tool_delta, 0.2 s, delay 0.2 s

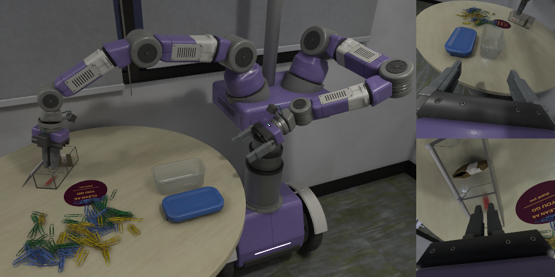R -488 630 925, -17 98 -8, 97 15 -21, 13. L 109 595 956, -84 42 -34, -37 0 93, 94. Camera 690, 0 50 86, 100 0 0

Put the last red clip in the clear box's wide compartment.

R497495419500501500540 L500500500
